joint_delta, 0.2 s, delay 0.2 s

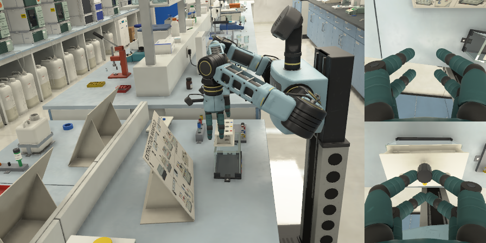R joints 116 17 -92 107 -61 88 7, 329 20 247, -7 1 -100, -13 -99 0, 16, tips 19 -17 130, 19 15 130, -19 6 127, -19 -6 127. L joints 137 73 -107 111 -67 111 -50, 382 333 317, 0 0 -100, 0 -100 0, 30, tips 19 23 131, 19 -23 131, -19 -23 131, -19 23 131. Torso joints 640. Base. Camera 428 1367 798, 5 -92 -39, -100 -2 -7

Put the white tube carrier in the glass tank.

R498493504511509491526485t500515494i500478490m500489494r500511494 L500500500500500500500501t500500500i500500500m500500500r500500500 B500500500
